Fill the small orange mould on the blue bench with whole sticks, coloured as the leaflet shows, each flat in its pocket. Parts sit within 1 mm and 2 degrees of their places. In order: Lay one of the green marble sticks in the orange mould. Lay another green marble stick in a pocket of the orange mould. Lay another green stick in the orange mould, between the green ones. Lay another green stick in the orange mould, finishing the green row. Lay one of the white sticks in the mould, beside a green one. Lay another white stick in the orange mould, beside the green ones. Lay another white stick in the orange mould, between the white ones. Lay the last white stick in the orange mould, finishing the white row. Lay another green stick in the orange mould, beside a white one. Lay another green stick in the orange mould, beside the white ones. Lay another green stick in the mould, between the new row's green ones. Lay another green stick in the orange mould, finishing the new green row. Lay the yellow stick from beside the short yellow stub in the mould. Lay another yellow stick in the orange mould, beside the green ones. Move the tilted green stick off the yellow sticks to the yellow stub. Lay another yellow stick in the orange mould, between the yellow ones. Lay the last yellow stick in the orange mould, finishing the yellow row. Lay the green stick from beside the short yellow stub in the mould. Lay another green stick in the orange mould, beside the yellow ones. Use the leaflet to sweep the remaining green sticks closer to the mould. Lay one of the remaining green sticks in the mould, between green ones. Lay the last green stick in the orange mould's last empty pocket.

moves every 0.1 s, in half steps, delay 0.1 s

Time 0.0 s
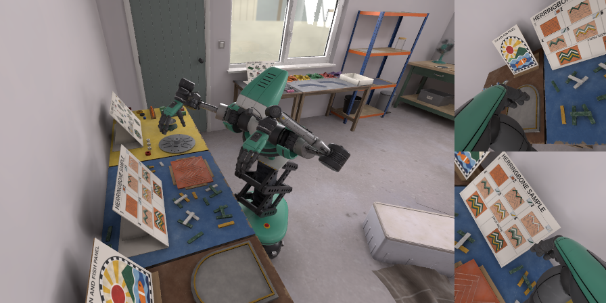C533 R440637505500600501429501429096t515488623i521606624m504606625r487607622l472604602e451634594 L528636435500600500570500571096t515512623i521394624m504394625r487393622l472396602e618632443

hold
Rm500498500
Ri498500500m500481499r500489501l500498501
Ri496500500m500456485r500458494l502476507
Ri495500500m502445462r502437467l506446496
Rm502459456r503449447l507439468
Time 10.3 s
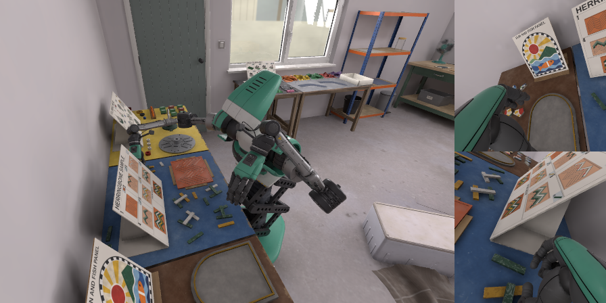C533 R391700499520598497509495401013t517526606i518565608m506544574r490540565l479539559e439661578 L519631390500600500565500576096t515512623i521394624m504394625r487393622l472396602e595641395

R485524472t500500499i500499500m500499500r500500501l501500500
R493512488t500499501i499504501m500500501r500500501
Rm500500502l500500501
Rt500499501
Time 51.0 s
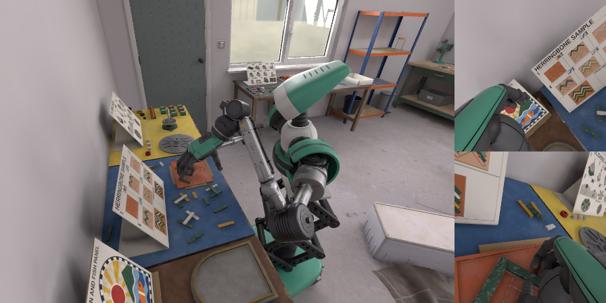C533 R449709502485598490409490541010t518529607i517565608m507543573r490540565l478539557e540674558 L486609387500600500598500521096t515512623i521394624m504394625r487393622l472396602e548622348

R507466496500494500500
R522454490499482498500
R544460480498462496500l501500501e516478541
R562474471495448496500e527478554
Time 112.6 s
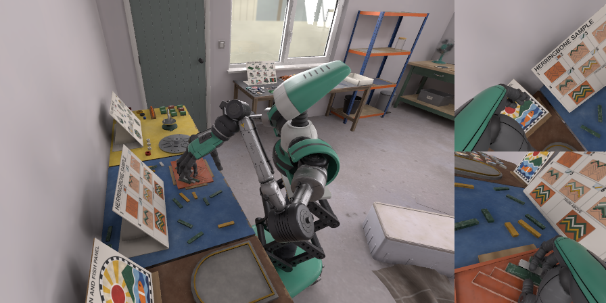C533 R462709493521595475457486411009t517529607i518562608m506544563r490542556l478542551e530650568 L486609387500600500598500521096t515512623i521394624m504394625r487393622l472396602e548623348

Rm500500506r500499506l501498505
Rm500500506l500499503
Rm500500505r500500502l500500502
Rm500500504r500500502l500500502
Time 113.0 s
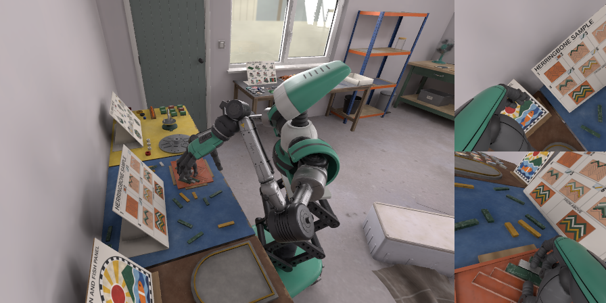C533 R462709492521595475457486411011t517528607i517565608m506544570r490540562l479539556e530650568 L486609387500600500598500521096t515512623i521394624m504394625r487393622l472396602e548623348

Rr500500502
Rr500500502
Rr500500502l501500502
R503488496500498500500
R505464493500494500500
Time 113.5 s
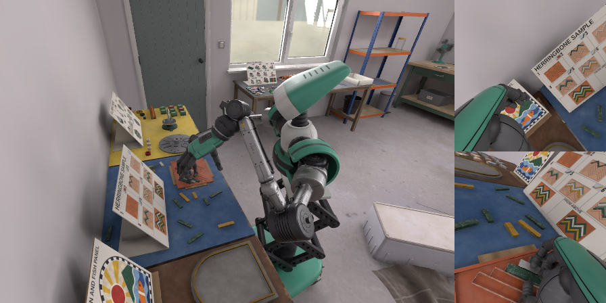C533 R462708492521595475457486411011t517528607i517566608m506544574r490540566l479539559e530650568 L486609387500600500598500521096t515512623i521394624m504394625r487393622l472396602e548623348

R513454477503478501500e483478489
R524462453507458501500e464480463
R536478432510442501500e453488439
R539492426509436504500e453496427
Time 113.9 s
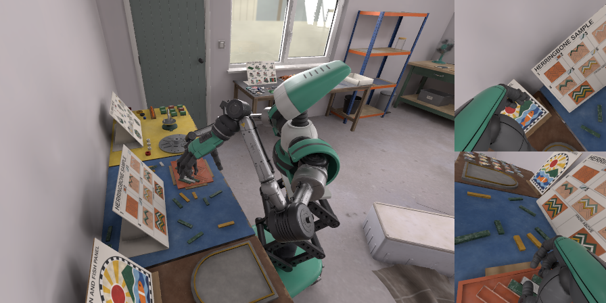C533 R467701484525596485482490402011t517528607i517566608m506544574r490540566l479539559e524647562 L486609387500600500598500521096t515512623i521394624m504394625r487393622l472396602e548622348

R538498429507436505500i500499499e457496421
R539502430507436505500e460496415
R541500430508436507500e464494413
R543502429507436508500e469492410
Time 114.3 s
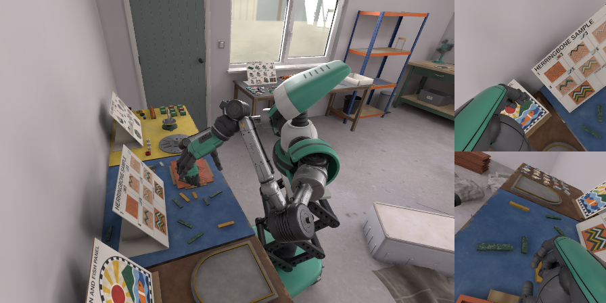C533 R474701472525597500522494403011t517528607i517565608m506544574r490540566l479539559e518646549 L486609387500600500598500521096t515512623i521394624m504394625r487393622l472396602e549622348

R538502436506442506500
R532502446504450507500
R524508461503464505500
R516512475502476504500
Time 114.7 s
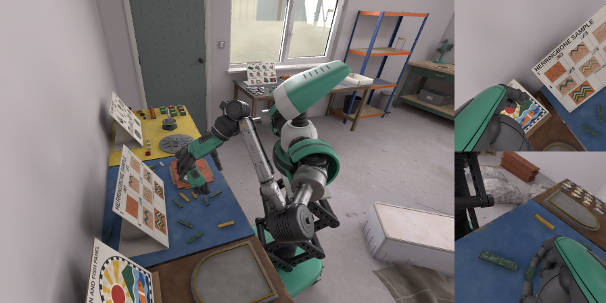C533 R481702460518598512558499419011t517528607i518565608m506544574r490540566l479539559e513645532 L486609387500600500598500521096t515512623i521394624m504394625r487393622l472396602e548622348

R507512487501488502500
R504508495
hold
hold
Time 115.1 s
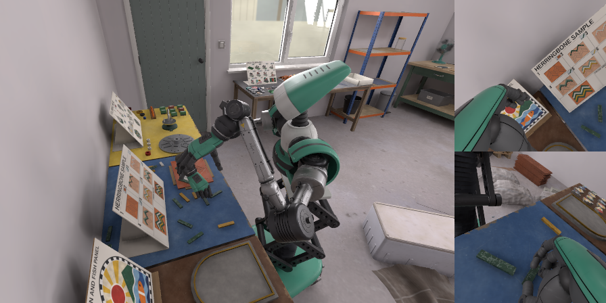C533 R482704458516598514565500424011t517528607i518565608m506544574r490540566l479539559e512645526 L486609387500600500598500521096t515512623i521394624m504394625r487393622l472396602e548622348

R500498500
hold
R504500503
R524506514
R545514528
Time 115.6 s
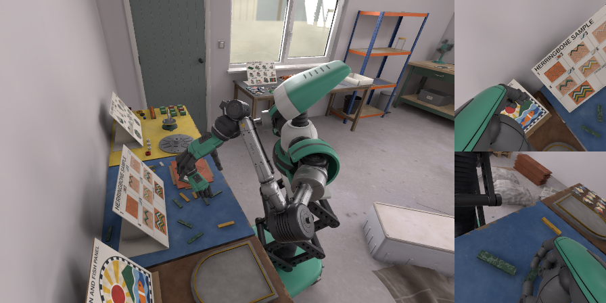C533 R484704458515598514564500424011t517528607i518565608m506544574r490540566l479539559e513646529 L486609387500600501598500521096t515512623i521394624m504394625r487393622l472396602e549622348

R554520536
R551522534e514510559
R535520522
R519518510
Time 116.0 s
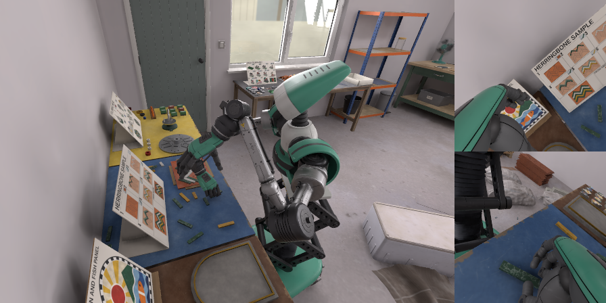C533 R493708465515598514564501424011t517528607i518565608m506544574r490540566l479539559e515648539 L486609387500600500598500521096t515512623i521394624m504394625r487393622l472396602e549622348

R508516502
R503512501
hold
hold
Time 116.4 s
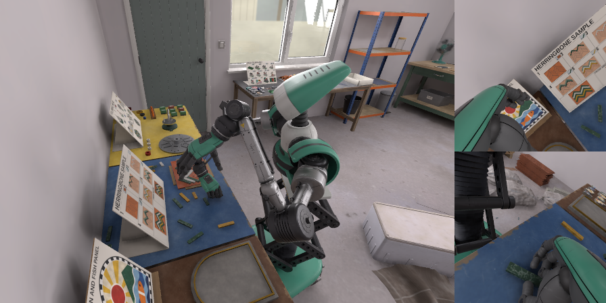C533 R495711465516598514564500423011t517528607i518565608m506544574r490540566l479539559e516649541 L486609387500600500598500521096t515512623i521394624m504394625r487393622l472396602e548622348

hold
Rt501505499i501495500
hold
Rt500504500i500495500
Rt500502500i500495500
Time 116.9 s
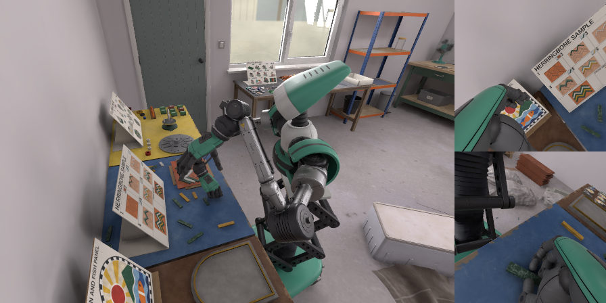C533 R495711465516598514564500423004t518532606i518560608m506544574r490540566l479539559e516650541 L486609387500600500598500521096t515512623i521394624m504394625r487393622l472396602e548622348

Ri500495500
Rt500499500i500499500
Rt500501499i500498499r500500499
Rt501504497i501497497m500500497r500500497l500500498
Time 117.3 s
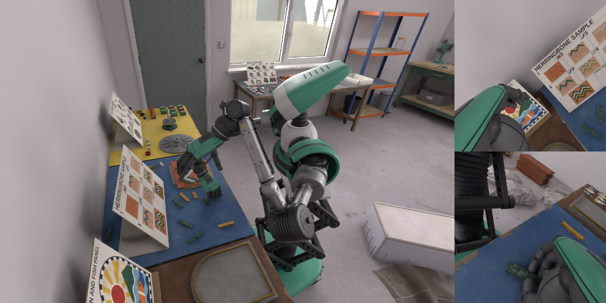C533 R495711465516598514564500423004t517532607i518558608m506544574r490540566l479539559e516650541 L486609387500600500598500521096t515512623i521394624m504394625r487393622l472396602e548622348

Ri501496497
Rt500505498i501493497m500500497r500500497l501500497
Rm500500497r500500497
Rm500500497l501501498
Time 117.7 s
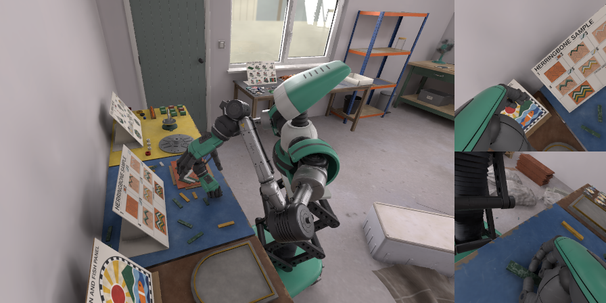C533 R495711465516598514564500423003t518533606i518559608m507544571r490540563l479539557e516650541 L486609387500600500598500521096t515512623i521394624m504394625r487393622l472396602e548622348

Rm500500497r500500497l500500498
hold
Rm500500497r500501497l500500498
R500496500
R501490502
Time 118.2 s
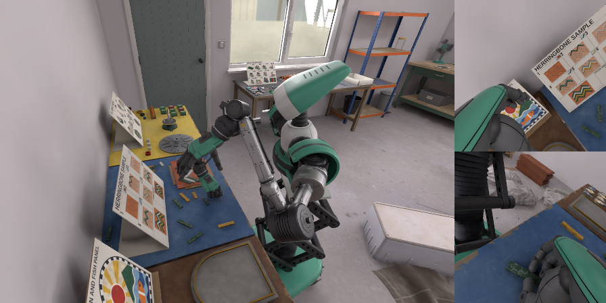C533 R495711465516598514564500423003t518533607i518558609m507544566r490541559l479540554e516649541 L486609387500600500598500521096t515512623i521394624m504394625r487393622l472396602e548622348

R497476506499502498500m500501498r500501498l500501498
R491460512499506498500
R472454536498522496500
R445460571499542494500m500500499r499501499l500501499
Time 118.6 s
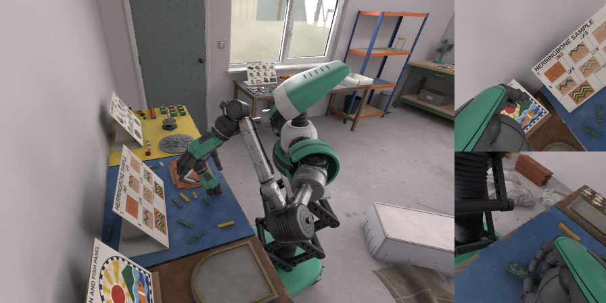C533 R494706466516598513563500422003t518533607i518558609m507545564r490542557l478541552e516648543 L486609387500600500598500521096t515512623i521394624m504394625r487393622l472396602e548622348

R423474601497556490500e527486574
R417486611495562491500e531488572
R417492611495562491500e533492564
R419496610493562492500e532496553
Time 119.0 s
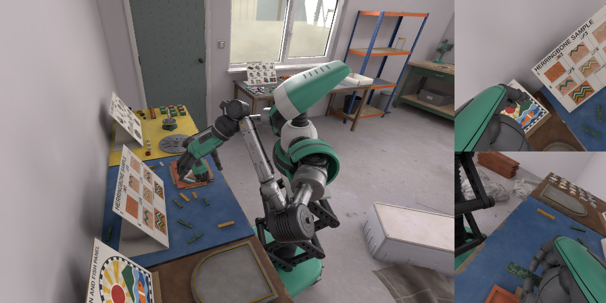C533 R480700484524597504532495405003t518533607i518558609m507545563r489542556l478542551e521645556 L486609387500600500598500521096t515512623i521394624m504394625r487393622l472396602e548622348

R419496610492562493500e529498544
R420498612492562493500e526498536
R428504601493556495500e519500526
R439512584494548497500
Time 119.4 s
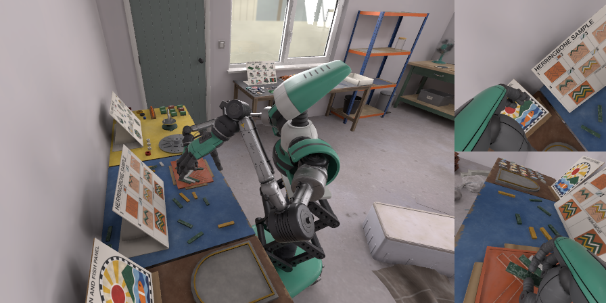C533 R464699506528595486487490401003t518533607i518558609m507545563r489542556l478542551e526645566 L486609387500600500598500521096t515512623i521394624m504394625r487393622l472396602e549622348

R458520557497532499500
R479528528498516501500
R493524508500506500500
R500514500
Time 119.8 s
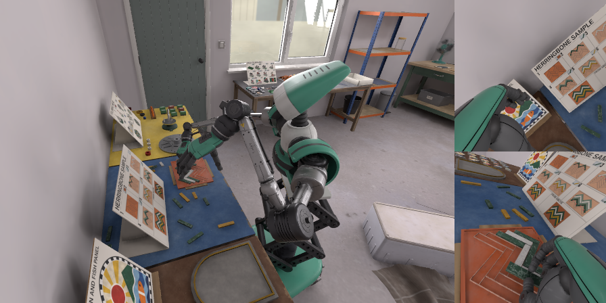C533 R454703519525594477463487408003t518533607i518558609m507545563r489542556l478542551e528646567 L486609387500600500598500521096t515512623i521394624m504394625r487393622l472396602e548623348

R500502500501500502500
hold
hold
R498504496502502499500
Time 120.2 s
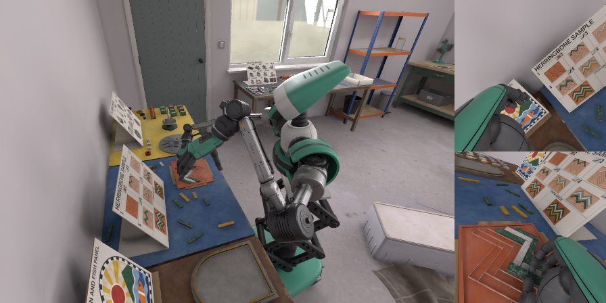C533 R454705519525594476463487408003t518533607i518558609m507545563r489542556l478542551e528647567 L486609387500600500598500521096t515512623i521394624m504394625r487393622l472396602e548623348

R495510491504504498500
R495510491502504499500
R496510493
R497508495
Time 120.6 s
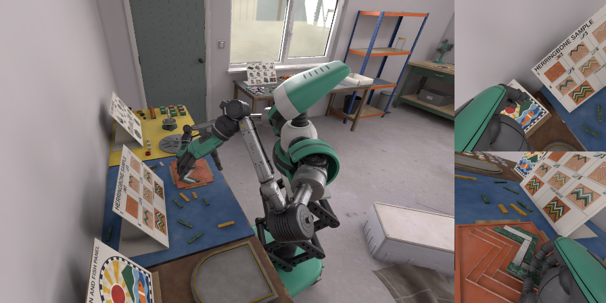C533 R453707518525594477461488409003t518533607i518558609m507545563r489542556l478542551e528647566 L486609387500600500598500521096t515512623i521394624m504394625r487393622l472396602e548623348

R500508496
R499506498501500502500
R499504503
R498502505502500504500
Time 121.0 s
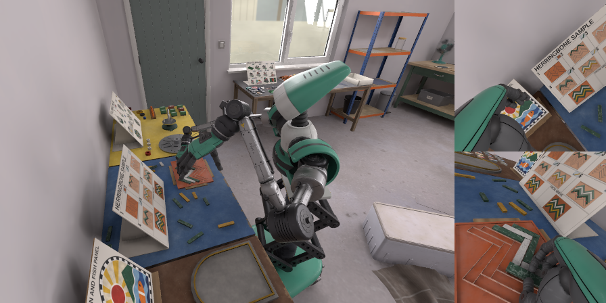C533 R453708517524594477460488409003t518533607i518558609m507545563r489542556l478542551e527648565 L486609387500600500598500521096t515512623i521394624m504394625r487393622l472396602e548623348

R497502506502502504500
R497500504502502504500
R499500503501500502500
hold
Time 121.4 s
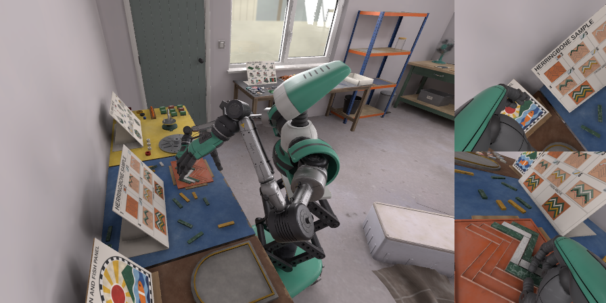C533 R452709518522595478460488409003t518533607i518558609m507545563r489542556l478542551e528648566 L486609387500600500598500521096t515512623i521394624m504394625r487393622l472396602e548623348

hold
Rt499504497i501495497
Rt500501499i501498499
Rt500499500i500501500
Rt500498500i500501500
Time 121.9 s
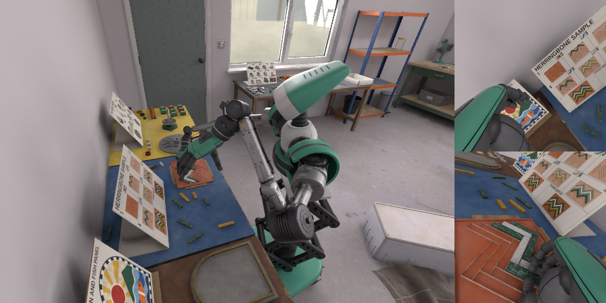C533 R452709518522595478460488409003t518533607i519558609m507545563r489542556l478542551e528648566 L486609387500600500598500521096t515512623i521394624m504394625r487393622l472396602e548623348

Rt500497500i499502500
Rt500497500i499503500
Rt500496500i499506499m500500502r500499501l500499501
Rt500498500m500499506r501497503
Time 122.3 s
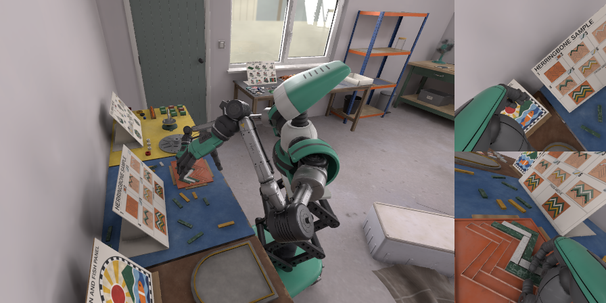C533 R452709518522595478460488409007t518530607i518560609m507545563r489542556l478542551e528648566 L486609387500600500598500521096t515512623i521394624m504394625r487393622l472396602e548623348

Rr500498506l501498505
Rt500501500m500500506r500499505l501499504
Rm500500506l501498504
Rr500500502l500500504
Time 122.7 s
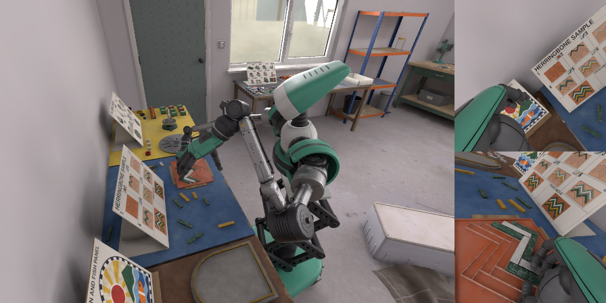C533 R452709518522595478460488409011t518528607i517565608m507544569r490540561l478539555e528648566 L486609387500600500598500521096t515512623i521394624m504394625r487393622l472396602e548623348

Rr500500502
Rr500500502l501500502
Rr500500502l501500501
R501496497r500500502
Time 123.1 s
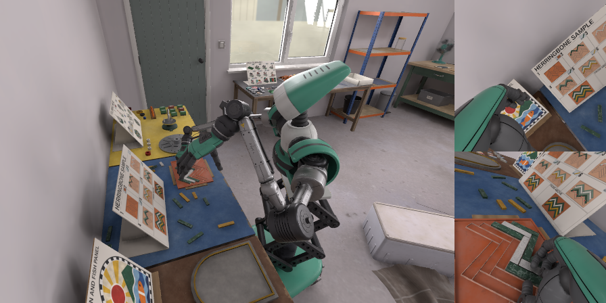C533 R452709518522595478460488409011t518529607i517566608m507544574r490540565l479539559e528648566 L486609387500600500598500521096t515512623i521394624m504394625r487393622l472396602e548623348

R502476492
R500456479
R499456439503502501500
R499468398505502502500e481482483
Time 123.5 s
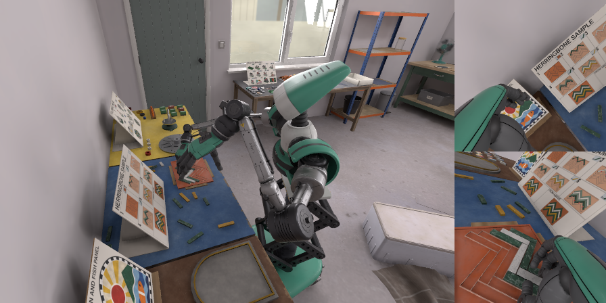C533 R452703515522595478460489409011t518529607i517566608m507544574r490540566l479539559e528647567 L486609387500600500598500521096t515512623i521394624m504394625r487393622l472396602e548623348

R499484373505504502500e471486468
R497492369505504502500
R500500370505504502500
R500500370505504502500
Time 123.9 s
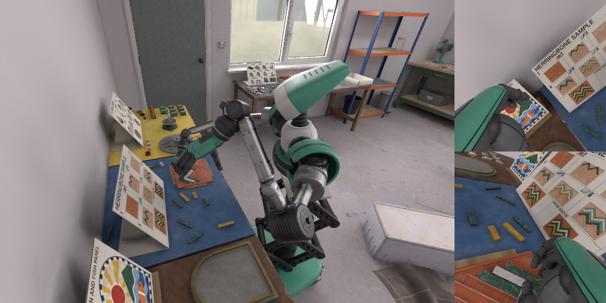C533 R452701489521596482458492410011t518529607i517566608m507544574r490540566l479539559e523644561 L486609387500600500598500521096t515512623i521394624m504394625r487393622l472396602e548622348

R500498370505504502500e463492429
R499498368505502502500e465488419
R499500368505502502500e469490410
R500502370505504502500e474492403
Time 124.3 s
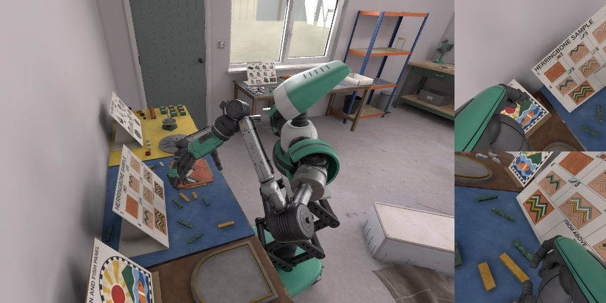C533 R451701463520597486457496410011t518529607i517566608m507544574r490540566l479539559e515643546 L486609387500600500598500521096t515512623i521394624m504394625r487393622l472396602e548622348

R498502371505504504500e481492394
R498500376505504504500
R499502391504504503500
R499506411504502503500
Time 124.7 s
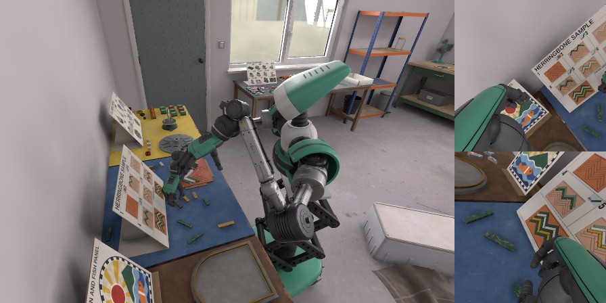C533 R451701437519598489454499411011t518529607i517566608m507544574r490540566l479539559e511642524 L486609387500600500598500521096t515512623i521394624m504394625r487393622l472396602e548622348

R498512442504502503500
R500514466
R499510487
hold
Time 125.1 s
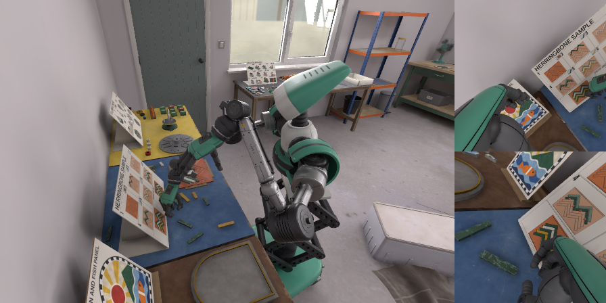C533 R451703426518598491453500411011t518529607i517566608m507544574r490540566l479539559e513642508 L486609387500600500598500521096t515512623i521394624m504394625r487393622l472396602e548622348

hold
hold
R519508485
R540514469
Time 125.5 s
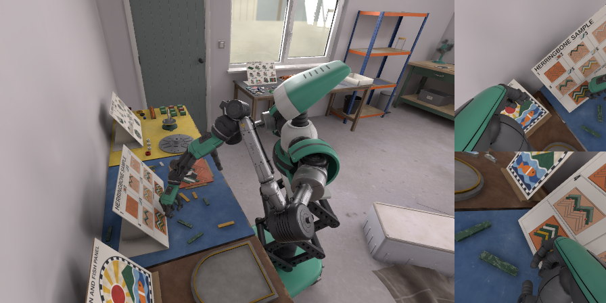C533 R452704424518598491453500412011t518529607i517566608m507544574r490540566l479539559e513643507 L486609387500600500598500521096t515512623i521394624m504394625r487393622l472396602e548622348

R551520463
R544520469e500502504
R531522478e501504497
R517520489e502506495
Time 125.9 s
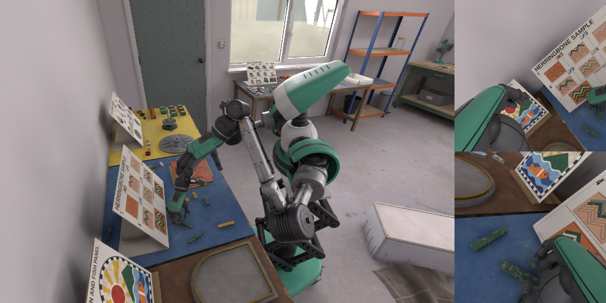C533 R461708418518598491453500412011t518529607i517566608m507544574r490540566l479539559e513644509 L486609387500600500598500521096t515512623i521394624m504394625r487393622l472396602e549622348

R507518496499500498500
R502510499
R500504500
hold
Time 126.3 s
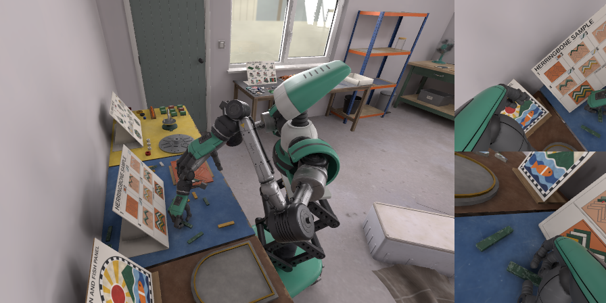C533 R462711417519598490453500412011t518529607i517566608m507544574r490540566l479539559e514645508 L486609387500600500598500521096t515512623i521394624m504394625r487393622l472396602e549622348

hold
Rt499503500i500497500
Rt500505500i501495500
Ri501495500
Ri501495500
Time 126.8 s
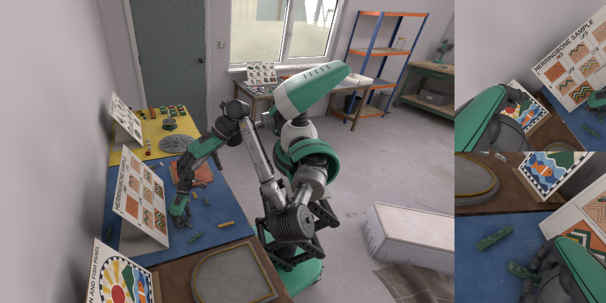C533 R462711417519598490453500412006t518532607i518562608m507544574r490540566l479539559e514645508 L486609387500600500598500521096t515512623i521394624m504394625r487393622l472396602e549622348

Ri501495500
R500500500t499501500i500495500
Rt500499499i500499499
Rt500502497i500497497m500500498r500501498l500500499
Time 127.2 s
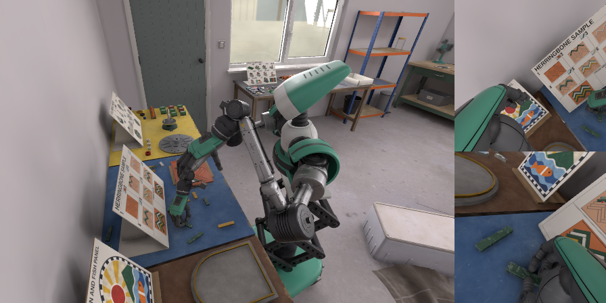C533 R462711417518598490453500412003t518533607i518558609m507544574r490540566l479539559e514645507 L486609387500600500598500521096t515512623i521394624m504394625r487393622l472396602e549622348

Rt501504497i501496497m500500497r500500497l500500497
Rm500500497r500500497l501500497
Rt500505498i501494498m500500497r500500497
Rm500500497r500500497l501501498
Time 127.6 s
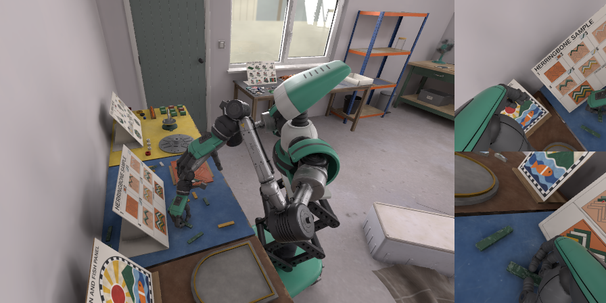C533 R462711417519598490453500412003t518533606i519559608m507544570r490540562l479539556e514645507 L486609387500600500598500521096t515512623i521394624m504394625r487393622l472396602e549622348

Rm500500497l500500498
Rm500500497r500500497l500500498
Rm500500497l500500498
hold
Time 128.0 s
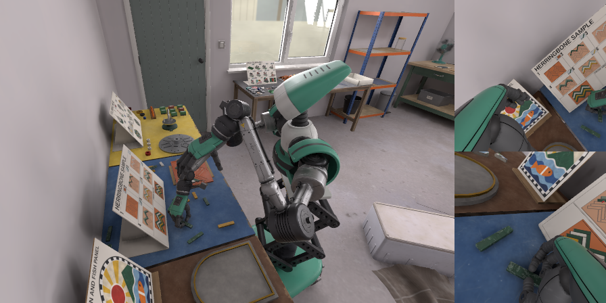C533 R462711417519598490453500412003t518533607i518558608m507544567r490540560l479539554e514645507 L486609387500600500598500521096t515512623i521394624m504394625r487393622l472396602e549622348

R500494500m500500497r500501498l500501498
R501484502
R500466509500504500500
R501454522501512502500i501494497m500501499r500501499l500501499
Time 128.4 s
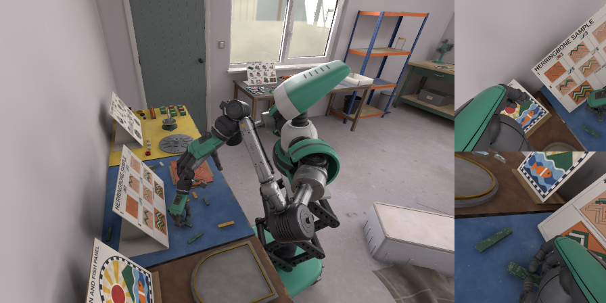C533 R462709418519598490453500412003t518533607i518558608m507544564r490541557l478540552e514645508 L486609387500600500598500521096t515512623i521394624m504394625r487393622l472396602e549622348

R500456559500528504500
R502468595498544505500e484438625
R504482619496556505500r499501499
R507490624496560505500
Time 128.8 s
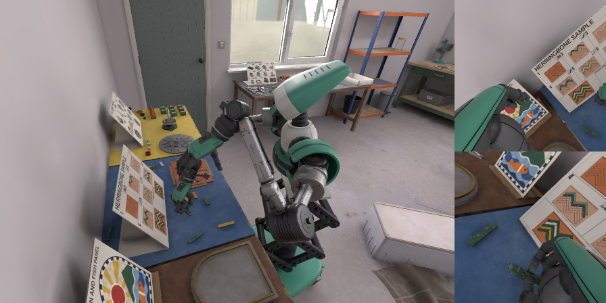C533 R461701431512598486434498425004t518533607i518558608m507545563r490542557l478541551e510636525 L486609387500600501598500521096t515512623i521394624m504394625r487393622l472396602e549622348

R507494626497562504500
R505496625500562504500
R503496626500562504500e536504590
R503496626502562504500e538506577
